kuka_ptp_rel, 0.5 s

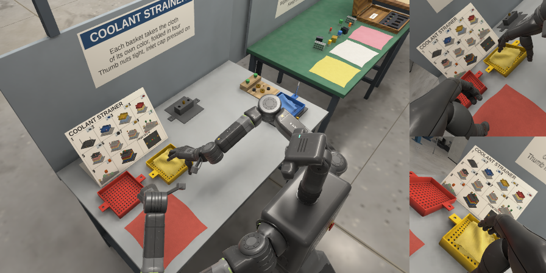R joints 104 12 -110 97 42 -59 96, 549 76 88, 23 14 -96, 94 21 26, 96, tips 15 -12 123, 21 106 124, 4 106 126, -13 103 122, -28 99 105. L joints 60 70 -37 121 76 -79 31, 442 287 162, -2 -9 -100, -97 25 0, 42, tips 15 -18 124, 24 -75 125, 6 -76 125, -10 -41 66, -21 -39 60. Torso joints 269. Base. Camera -79 569 1188, 46 -48 -75, -72 -69 0

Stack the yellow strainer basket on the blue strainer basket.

R: PTP_REL {A1 -0.52, A2 -0.04, A3 -0.19, A4 -0.17, A5 -0.96, A6 0.05, A7 0.30}
R: GRIP(65.3)
R: SET_thumb({thumb_x 0.0, thumb_y 21.7, thumb_z 1.9})
R: SET_index({index_x 0.0, index_y -22.2, index_z 0.9})
R: SET_middle({middle_x 0.1, middle_y -16.8, middle_z 0.0})
R: SET_ring({ring_x 0.1, ring_y -15.9, ring_z 0.4})
R: SET_little({little_x -0.6, little_y -21.4, little_z 6.1})
L: GRIP(42.3)
